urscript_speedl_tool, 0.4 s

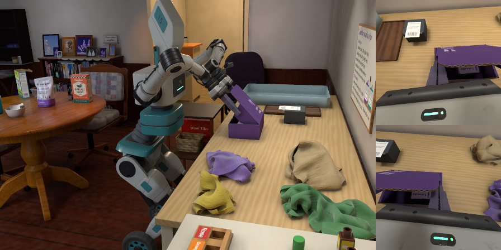R 227 477 1633, 65 73 -20, -35 6 -93, 2. L 285 476 1826, 65 73 -20, -23 -6 -97, 2. Base. Camera 609, -1 31 95, 100 3 0

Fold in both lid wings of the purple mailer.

speedl(in_tool([-0.020, 0.004, 0.005, 0.04, 0.17, -0.05]), a=5) # right
rq_move(255) # right
speedl(in_tool([-0.022, -0.003, 0.005, -0.03, 0.19, 0.03]), a=5) # left
rq_move(255) # left
set_base([0.000, 0.000, 0.000])
